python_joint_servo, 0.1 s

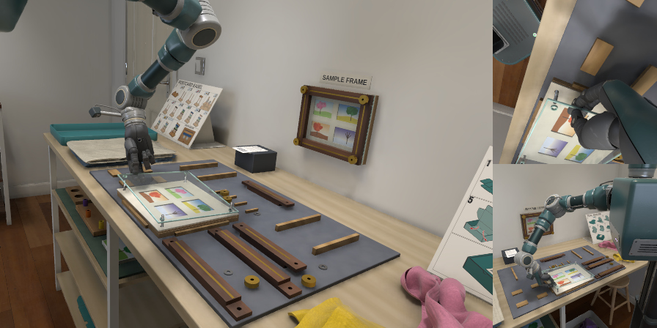R joints 77 34 -125 85 95 -80 32, 343 -210 887, -87 -38 -32, 34 2 -94, 0, tips 21 65 111, 23 76 127, 4 81 125, -10 40 66, -21 39 60. Torso joints 846. Base. Camera -589 -443 1188, 96 -5 -27, -3 -99 10
arm.servo_j([1.341, 0.588, -2.175, 1.488, 1.661, -1.391, 0.561])
arm.gripper.move(0.000)
arm.move_thumb(0.021, 0.065, 0.111)
arm.move_index(0.023, 0.076, 0.127)
arm.move_middle(0.004, 0.081, 0.125)
arm.move_ring(-0.010, 0.040, 0.066)
arm.move_little(-0.021, 0.039, 0.060)
torso.move(0.846)
base.move(0.000, 0.000, 0.000)

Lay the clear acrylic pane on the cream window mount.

arm.servo_j([1.345, 0.638, -2.161, 1.536, 1.632, -1.324, 0.559])
arm.move_thumb(0.022, 0.071, 0.107)
arm.move_index(0.022, 0.069, 0.126)
arm.move_middle(0.004, 0.079, 0.125)
